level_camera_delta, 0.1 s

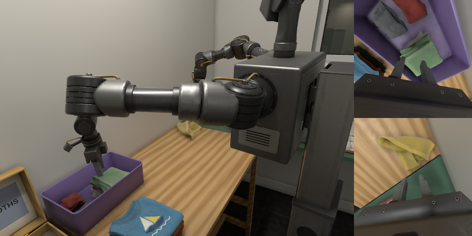R 111 476 1429, -8 99 11, -59 -14 79, 31. L -322 516 775, 7 99 7, -14 -6 99, 40. Base. Camera 662, -2 37 93, 100 4 0

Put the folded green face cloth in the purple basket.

R500500500 L500508501500518503500
